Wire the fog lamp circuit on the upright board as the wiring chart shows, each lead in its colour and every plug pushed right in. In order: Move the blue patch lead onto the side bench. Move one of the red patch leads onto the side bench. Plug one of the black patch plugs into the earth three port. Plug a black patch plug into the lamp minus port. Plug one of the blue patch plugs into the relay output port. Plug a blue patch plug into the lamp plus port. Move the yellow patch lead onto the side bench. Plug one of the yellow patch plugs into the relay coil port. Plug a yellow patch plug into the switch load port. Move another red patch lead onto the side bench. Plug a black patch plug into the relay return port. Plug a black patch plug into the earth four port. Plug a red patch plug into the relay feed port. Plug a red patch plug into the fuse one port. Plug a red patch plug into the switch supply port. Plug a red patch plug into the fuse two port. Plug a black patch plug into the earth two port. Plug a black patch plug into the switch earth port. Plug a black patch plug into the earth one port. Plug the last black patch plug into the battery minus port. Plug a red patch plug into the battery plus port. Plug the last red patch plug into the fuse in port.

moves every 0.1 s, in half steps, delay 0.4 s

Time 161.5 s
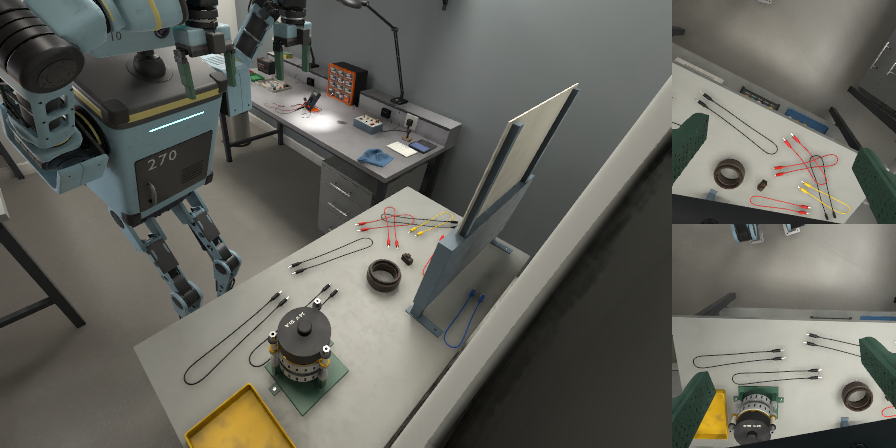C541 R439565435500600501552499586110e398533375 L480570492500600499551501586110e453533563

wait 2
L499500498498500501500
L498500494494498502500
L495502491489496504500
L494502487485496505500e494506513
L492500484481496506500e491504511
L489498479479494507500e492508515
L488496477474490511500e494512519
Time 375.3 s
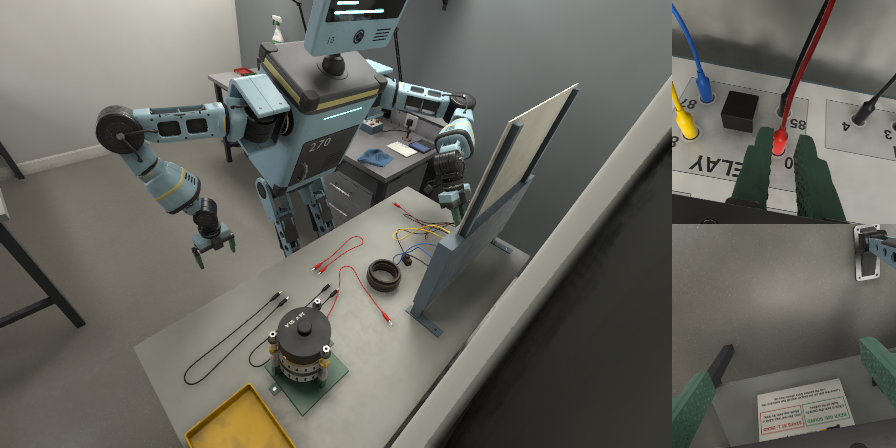C541 R417713434500600501572500570110e383589426 L623659443536582456577500564018e628597536

L481518544500558500500e497494566
L481518544500556500500e495492559
L483520544499556498500e494492544
L485518543499556498500
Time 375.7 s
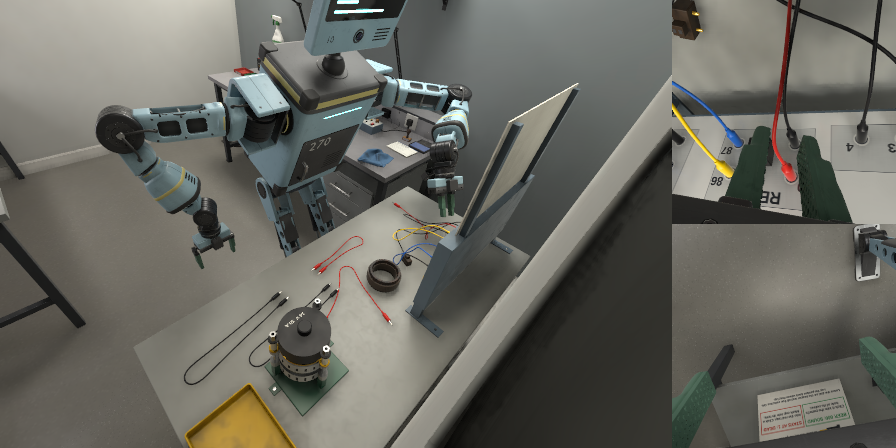C541 R417713434500600501572500570110e383589426 L616662456516583446596500528023e630596555

L485518543499554498500
L484518541499554498500
L483522544502556499500
L481520544502558499500
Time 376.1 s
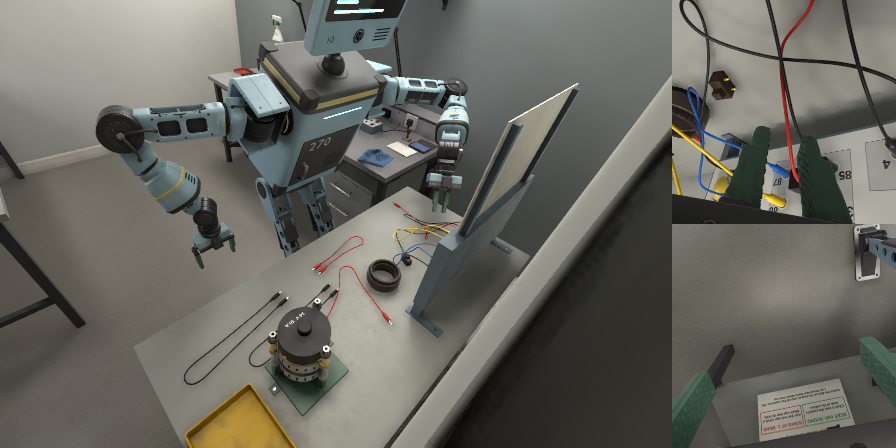C541 R417713434500600501572500570110e383589426 L611666466492583444599500486023e629594567

L481520544499558498500
L482522546499558498500
L480522547500558500500e501508496
L479520545500558500500
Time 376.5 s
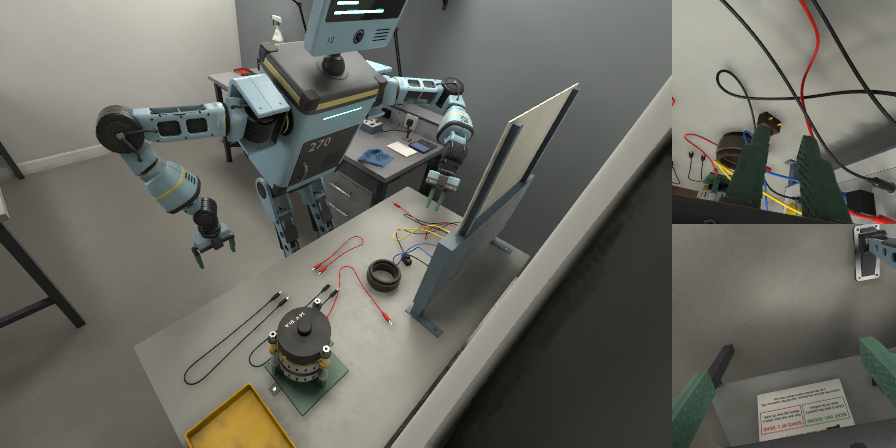C541 R417713434500600501572500570110e383589426 L608670475470583452585500447023e628596573

L481520542501560497500
L481520544501560497500
L481520544499558498500
L479522545500556500500e504504480
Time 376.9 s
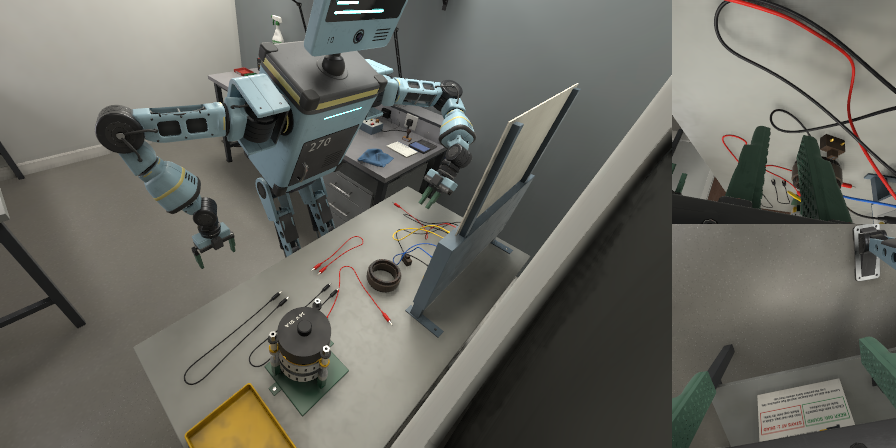C541 R417712434500600501572500570110e383589426 L603674485452582469555500416023e628599574

L480522547502556499500e504502475
L481520544501558497500e504504475
L479520545501558497500e504504473
L479520545500558500500
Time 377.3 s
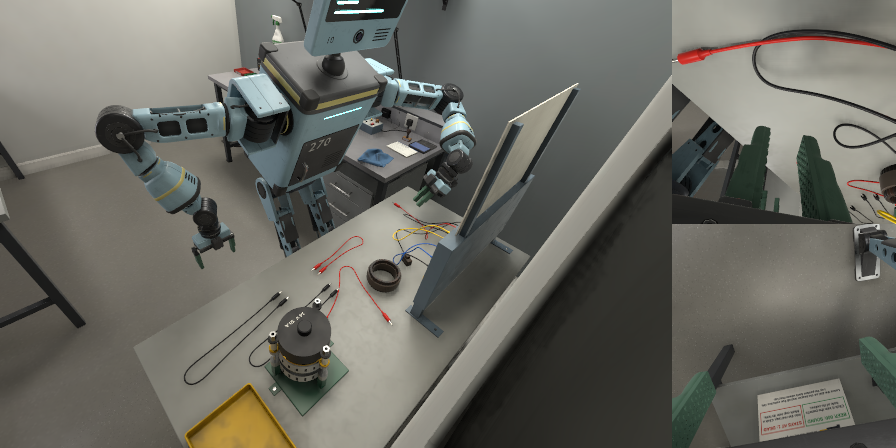C541 R417713434500600501572500570110e383589426 L599678495444582492514499401023e628601571

L482520546500558500500
L480522547502556499500
L481520542501554497500
L483526537500548500500e502504474
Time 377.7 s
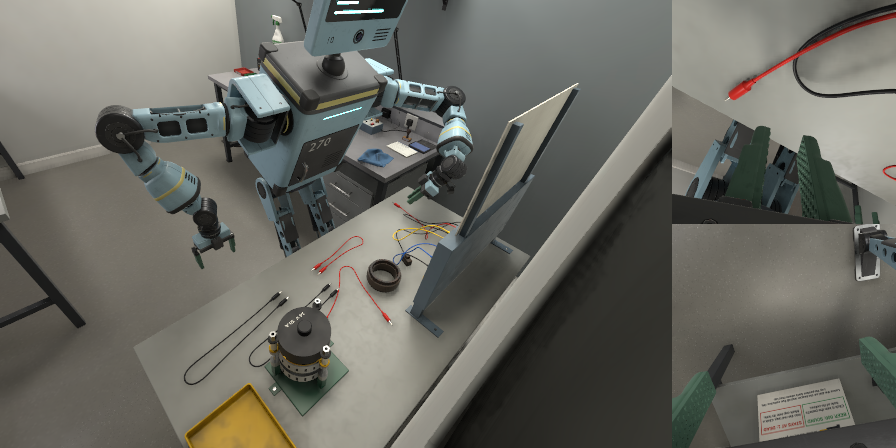C541 R417713434500600501572500570110e383589426 L595683505446583516471500404023e629602565

L488540527500534500500e500512475
L492540515500520500500
L496524508500508500500
hold
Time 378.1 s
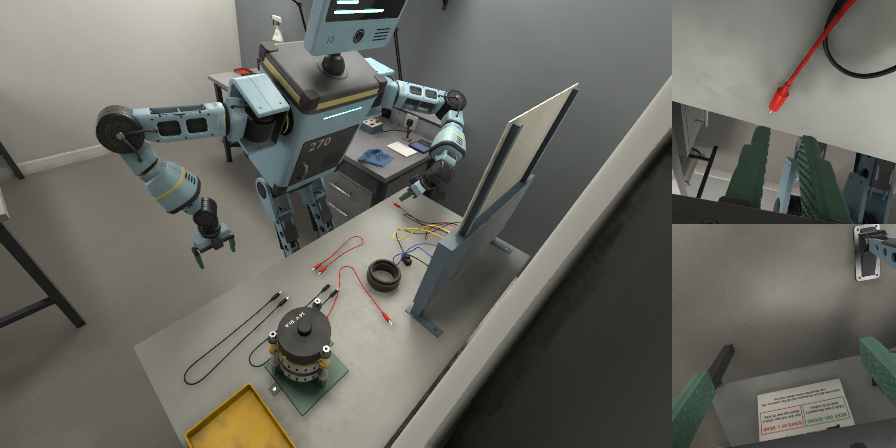C541 R417713434500600501572500570110e383589426 L591687515458583537434500425023e629604561

hold
L502506499499500498500
L503514497499502498500
L502522499
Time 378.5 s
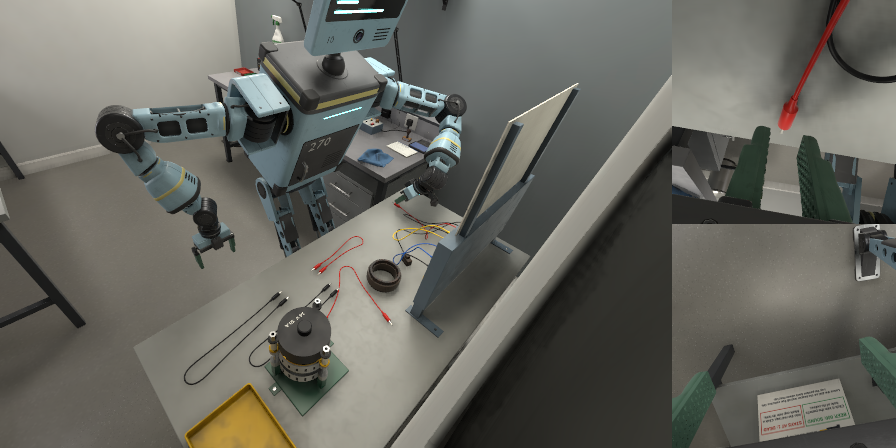C541 R417713434500600501572500570110e383589426 L590694518463582542425500434023e629607557

L500526500
L500524500
L500520500
hold
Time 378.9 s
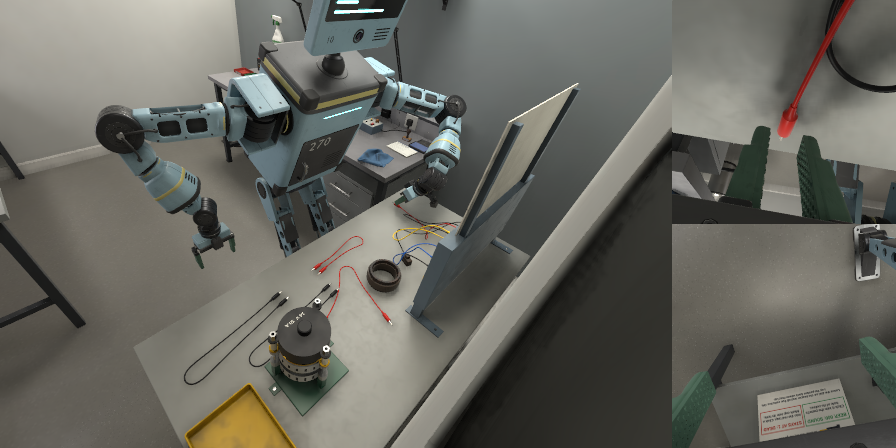C541 R417713434500600501572500570110e383589426 L590696517464583542424500435023e629607556

L500504500
L500504500500500500477
hold
hold
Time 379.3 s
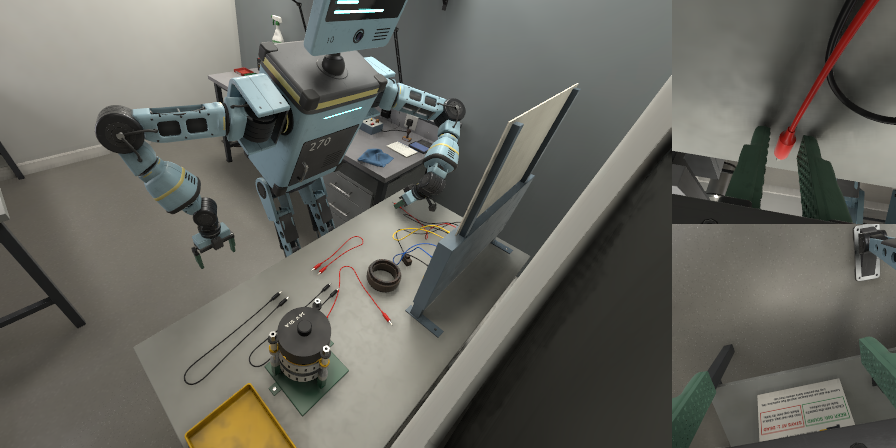C541 R417713434500600501572500570110e383589426 L590700518464583543424500435023e629610555

hold
hold
hold
L499466498498486501500
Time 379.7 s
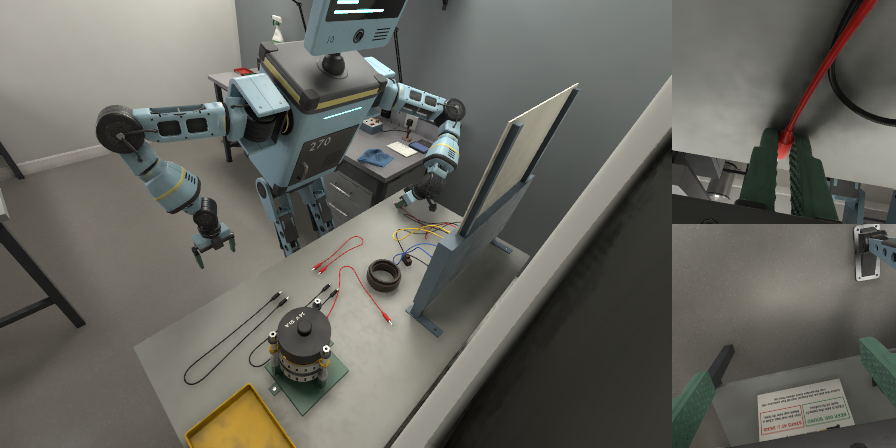C541 R417713434500600501572500570110e383589426 L590700518464583543424501435011e629610555

L501432496498472501500
L504428492498458501500e502460556
L504442492501448502500
L506436487501442502500
L509426484501442502500
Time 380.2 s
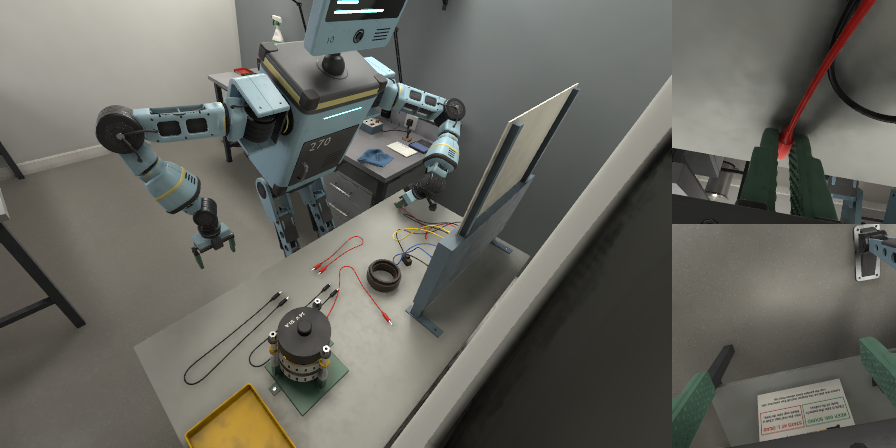C541 R417713434500600501572500570110e383589426 L590697517462583541427501432010e629609557

L511424482501442502500
L512430479501442502500
L513450477501442502500e484480552
L516472473499442503500e484486541
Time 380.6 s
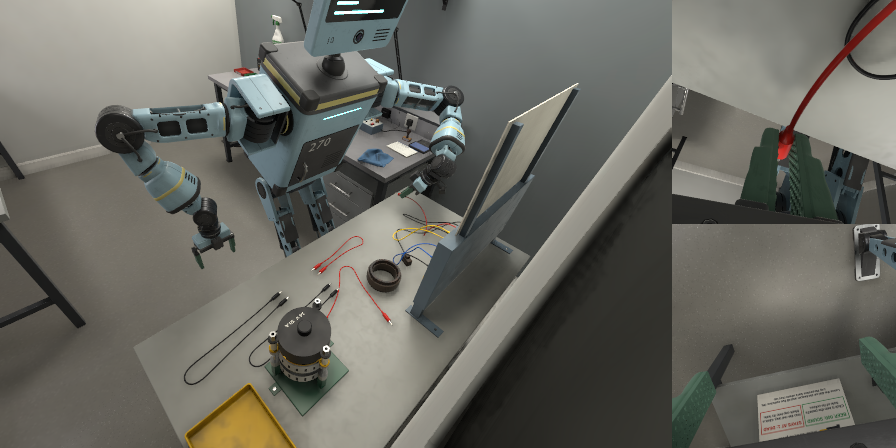C541 R417713434500600501572500570110e383589426 L591683515450583524456500410010e628602570

L518484471498444501500
L518488471500442500500
L519488468500442500500
L520486466498442501500
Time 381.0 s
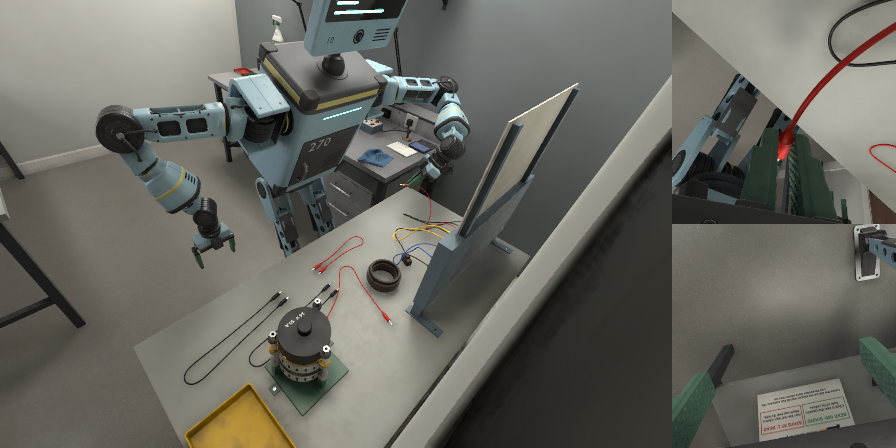C541 R417713434500600501572500570110e383589426 L594669511444583501499501400010e625597583

L519484464499442503500
L521484461499442503500
L522484459500444500500
L521482457500444500500
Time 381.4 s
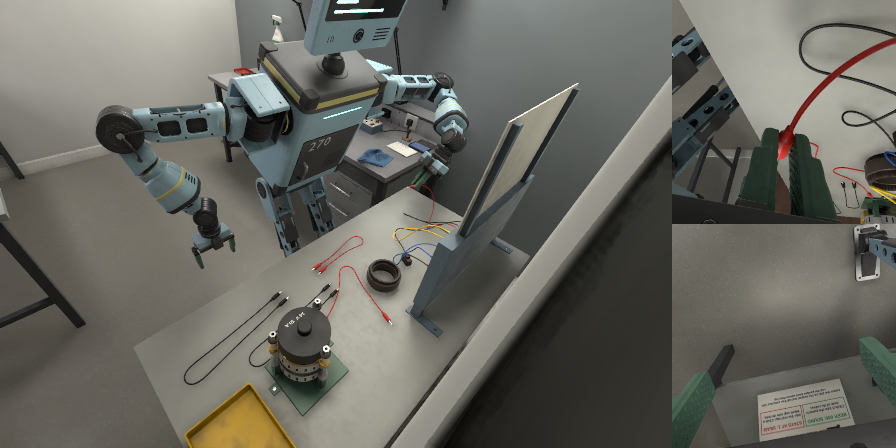C541 R417713434500600501572500570110e383589426 L598666504450583477541500409010e622596590

L523482456500442500500
L524482454499442503500e509490482
L526480451499442503500
L526480451501442502500
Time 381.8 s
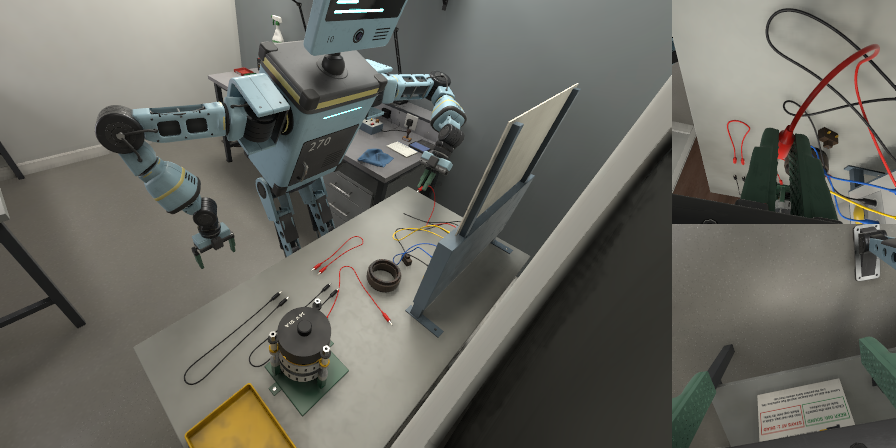C541 R417713434500600501572500570110e383589426 L602662496464583458576500435010e620596593

L525480449501442502500
L526480447501442502500
L528480446500440500500
L529480444500440500500e523486418
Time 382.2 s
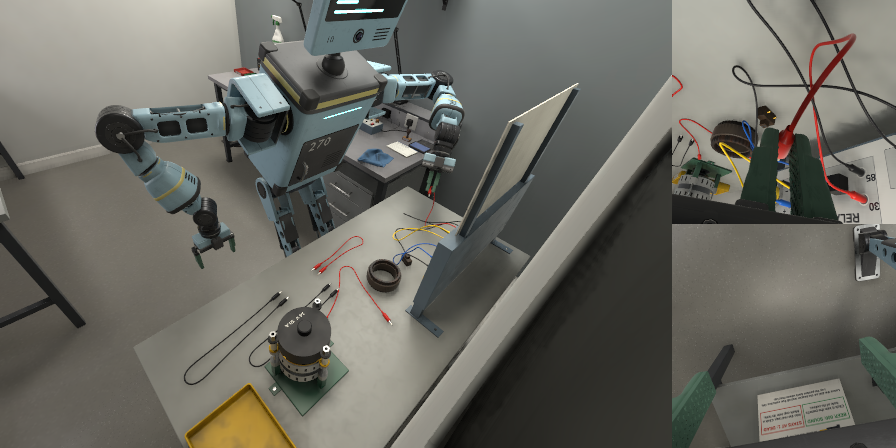C541 R417713434500600501572500570110e383589426 L608658485485583446596500473010e622594590

L531478441501442502500e520484409
L533476440503442501500
L536478439503444501500
L538480437500448500500
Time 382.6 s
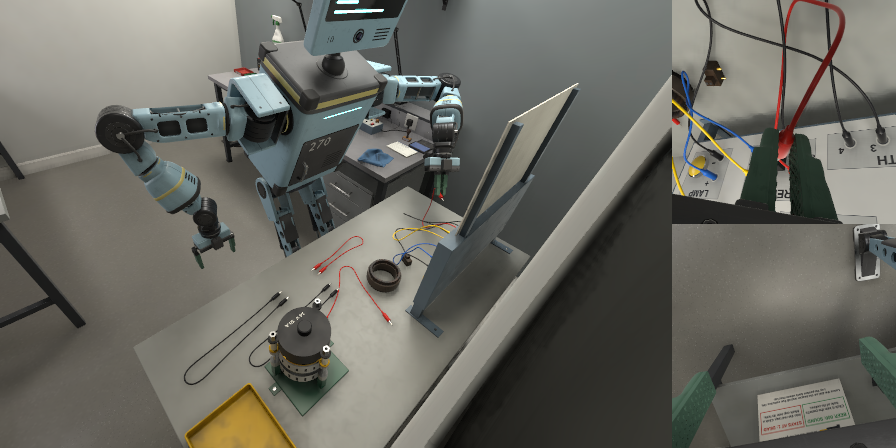C541 R417713434500600501572500570110e383589426 L614654474510583445599500517010e627593578

L541486440500464500500
L540492450500482500500e497494448
L526498472e498494475
hold
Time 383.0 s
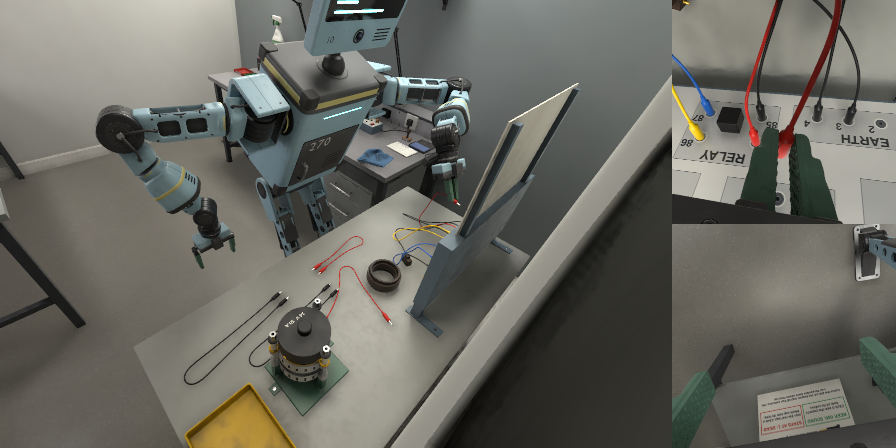C541 R417713434500600501572500570110e383589426 L621649461532584455582499557010e630590557

hold
hold
hold
hold
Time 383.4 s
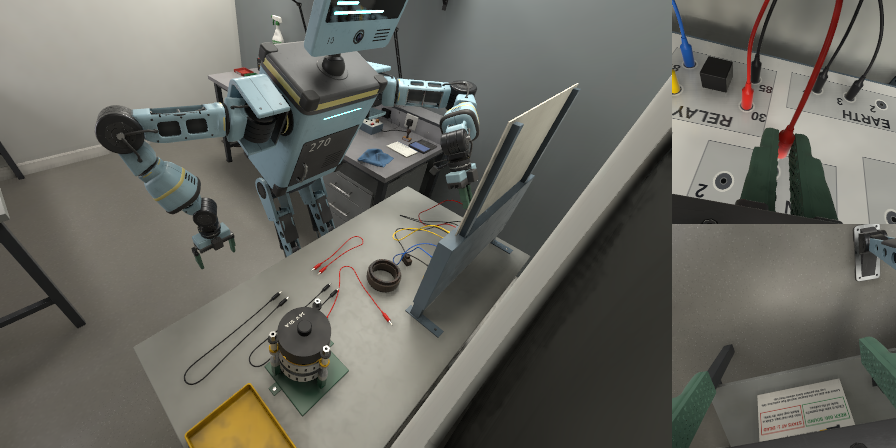C541 R417713434500600501572500570110e383589426 L629647450539584461571499570010e630589545

L513498487
L525496475
L521496476
L512498485
L509500490
